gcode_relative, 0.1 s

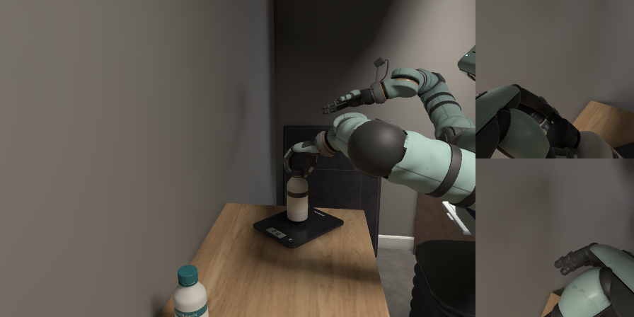R 404 -254 1284, 85 50 -16, 40 -81 -42, 81, tips 13 -10 103, 18 89 104, 3 90 105. L 498 -101 1126, 27 -21 -94, -90 29 -32, 27, tips 12 -17 104, 18 -57 105, 3 -56 105. Camera 439 843 1464, 22 -93 -30, -97 -22 -4

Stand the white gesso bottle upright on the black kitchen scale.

T1 G91 G1 X0.2 Y0.5 Z0.0
T2 G91 G1 X-0.4 Y-0.8 Z-3.6 A0.0 B0.0 C0.0 S11.8
